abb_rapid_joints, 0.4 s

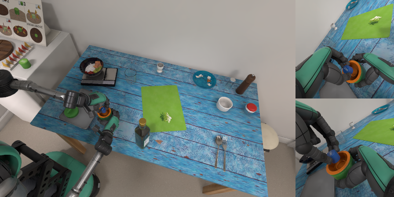R joints -13 28 14 113 78 -35 24, 487 -264 90, 39 82 -41, 91 -42 2, 65, tips 15 3 125, 21 83 126, 4 84 125, -13 85 121, -28 88 110. L joints 87 -19 -85 63 43 -79 70, 482 -266 161, 0 0 -100, -97 26 0, 19, tips 15 -28 125, 25 -61 126, 6 -62 125, -10 -42 58, -22 -41 53. Torso joints 237. Base. Camera 195 -650 923, 50 22 -84, 45 -89 3
T_ROB_R: MoveAbsJ [-13.3,28.4,14.0,112.7,78.1,-34.7,24.2], vmax, fine, tool0;
T_ROB_R: g_MoveTo 65.2;
T_ROB_R: Set_thumb [15.3,3.0,124.6];
T_ROB_R: Set_index [21.1,82.5,125.6];
T_ROB_R: Set_middle [4.1,83.9,125.3];
T_ROB_R: Set_ring [-12.5,84.6,121.0];
T_ROB_R: Set_little [-27.6,88.1,109.6];
T_ROB_L: MoveAbsJ [86.9,-19.4,-85.5,63.3,42.7,-78.7,69.9], vmax, fine, tool0;
T_ROB_L: g_MoveTo 18.6;
T_ROB_L: Set_thumb [14.6,-27.7,124.9];
T_ROB_L: Set_index [24.6,-60.6,125.9];
T_ROB_L: Set_middle [6.0,-62.0,125.0];
T_ROB_L: Set_ring [-10.0,-42.0,57.9];
T_ROB_L: Set_little [-21.8,-40.7,52.9];
Set_torso [236.9];
Set_base [0.0,0.0,0.0];

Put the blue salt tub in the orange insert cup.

T_ROB_R: MoveAbsJ [-13.4,28.4,14.1,112.8,78.0,-34.8,24.3], vmax, fine, tool0;
T_ROB_R: g_MoveTo 50.4;
T_ROB_R: Set_thumb [16.3,23.9,124.5];
T_ROB_R: Set_index [21.0,69.9,124.4];
T_ROB_R: Set_middle [4.9,77.1,124.4];
T_ROB_R: Set_ring [-12.0,81.6,120.8];
T_ROB_R: Set_little [-27.7,89.2,109.5];
T_ROB_L: MoveAbsJ [86.4,-19.6,-88.0,62.3,43.0,-76.4,71.1], vmax, fine, tool0;
T_ROB_L: g_MoveTo 3.6;
T_ROB_L: Set_thumb [16.3,-36.7,122.9];
T_ROB_L: Set_index [23.2,-55.2,124.4];
T_ROB_L: Set_middle [5.7,-59.4,124.0];
T_ROB_L: Set_ring [-10.0,-42.4,58.4];
T_ROB_L: Set_little [-21.1,-40.6,53.8];
Set_base [0.0,0.1,0.0];
